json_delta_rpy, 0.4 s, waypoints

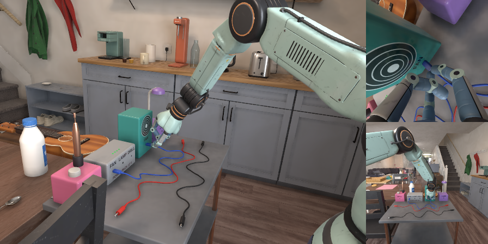R 539 -440 59, 60 -8 -80, -79 8 -60, 24, tips 0 28 102, 7 14 145, -8 14 146. Base. Camera 242 441 471, 19 -92 -34, -97 -23 6

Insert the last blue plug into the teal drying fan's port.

{"arm": {"position": {"x": -1.3, "y": 0.4, "z": -7.3}, "rotation": {"roll": -0.1, "pitch": -1.0, "yaw": 0.1}, "grip": 0.08, "thumb": {"thumb_x": 0.0, "thumb_y": -0.3, "thumb_z": 0.2}, "index": {"index_x": -13.7, "index_y": -13.5, "index_z": -9.1}, "middle": {"middle_x": 14.5, "middle_y": -13.9, "middle_z": -9.4}}, "base": {"forward": 0.1, "left": -0.1, "turn_left": 0.0}}
